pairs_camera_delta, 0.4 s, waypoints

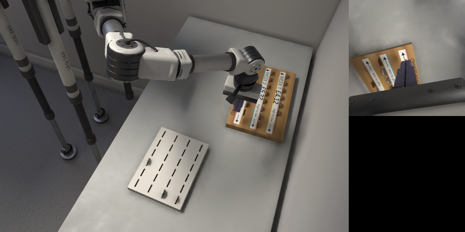R 215 -29 1120, 0 58 81, -93 -30 21, 1. Base. Camera 978, 0 -59 -81

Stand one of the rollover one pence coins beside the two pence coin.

position x=+39 y=-11 z=+34 rotation rx=+0.0 ry=-0.5 rz=-0.9 grip=-1 | base forward=+0 left=+0 turn_left=+0.0
